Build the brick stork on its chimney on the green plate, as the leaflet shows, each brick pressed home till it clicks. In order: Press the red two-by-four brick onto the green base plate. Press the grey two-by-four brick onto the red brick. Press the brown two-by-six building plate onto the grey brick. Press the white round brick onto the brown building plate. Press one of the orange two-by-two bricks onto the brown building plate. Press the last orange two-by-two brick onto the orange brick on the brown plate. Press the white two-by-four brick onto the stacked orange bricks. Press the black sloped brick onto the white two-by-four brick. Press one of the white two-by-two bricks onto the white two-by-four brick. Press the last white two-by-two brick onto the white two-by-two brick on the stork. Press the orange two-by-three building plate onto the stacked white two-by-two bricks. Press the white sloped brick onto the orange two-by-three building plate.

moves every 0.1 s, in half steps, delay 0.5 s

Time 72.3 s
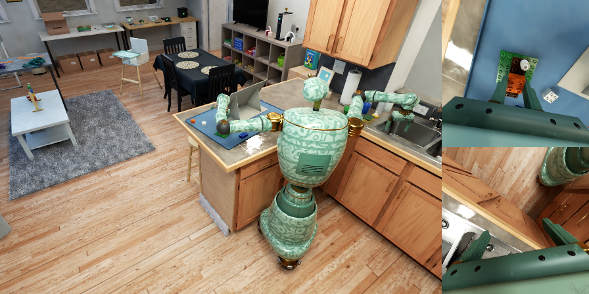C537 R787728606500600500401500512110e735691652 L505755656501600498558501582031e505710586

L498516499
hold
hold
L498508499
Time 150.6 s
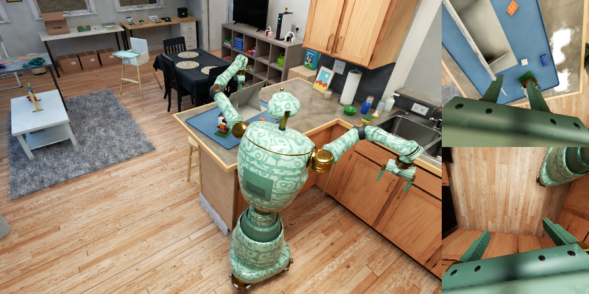C537 R714728481500600500419500559110e692691547 L534697686500600501508501400050e494674635

L495602467498564500500e462584499
L495612481498566502500e467576493
L498612488498566502500
L499614492498566500500
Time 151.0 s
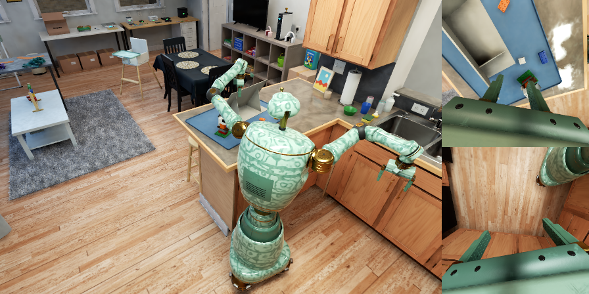C537 R714728481500600500419500559110e692691547 L533706679500600502490502400050e486682633

L498612498498562500500
L498602500500554500500
L500588500500544500500
L500566498500526498500
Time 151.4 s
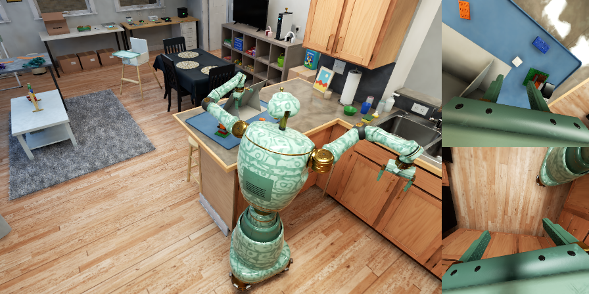C537 R714728481500600500419500559110e692691547 L532730674500600501445500417050e479698632

L500544500500510498500
L500522498
hold
hold
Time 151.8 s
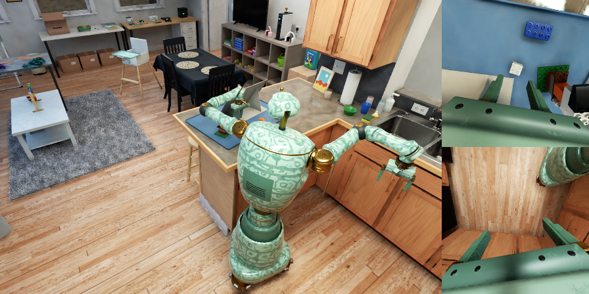C537 R714728481500600500419500559110e692691547 L532752674500600500416500446050e476705630

hold
hold
hold
hold
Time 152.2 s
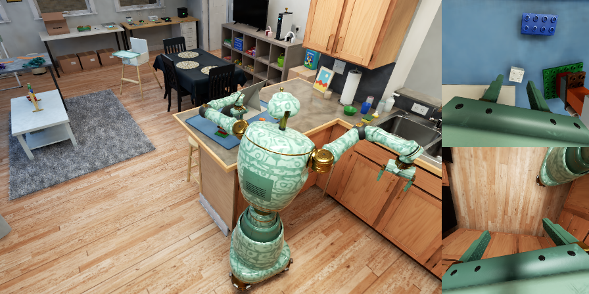C537 R714728481500600500419500559110e692691547 L532758673500600500414500450050e475706629

L498510500
L498524500502498500500
L496536497
L498540498
L498536498
L500524500
L500512500
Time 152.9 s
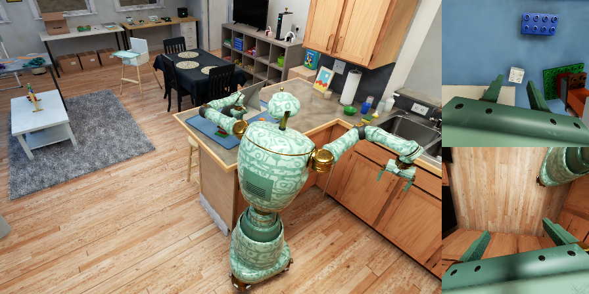C537 R714728481500600500419500559110e692691547 L532762673500600501414500449050e475707629

L500504500502500500500
hold
hold
L498498498500500500460
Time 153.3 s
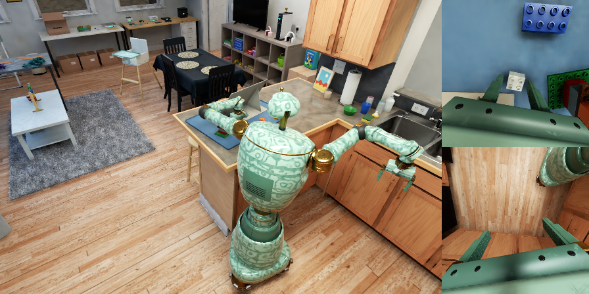C537 R714728481500600500419500559110e692691547 L532768673500600501414500449050e475708629

L498498498500500500460
L500498500500500500468
hold
L500496500
